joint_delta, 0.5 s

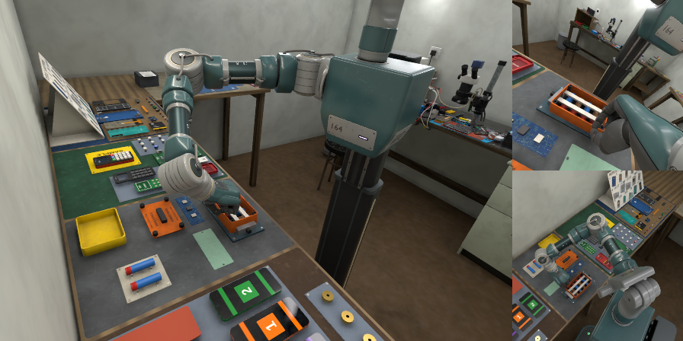R joints 89 39 -113 96 -58 92 66, 383 -155 73, -12 -16 -98, -97 21 8, 0, tips 16 40 121, 18 53 122, 6 44 73, -10 40 65, -21 39 59. Torso joints 744. Base. Camera 792 326 591, -64 -57 -52, -70 71 8

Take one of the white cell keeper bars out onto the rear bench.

R490686483647495469418506t499491503i498510504m500500501r500500501l500500501 B500500500
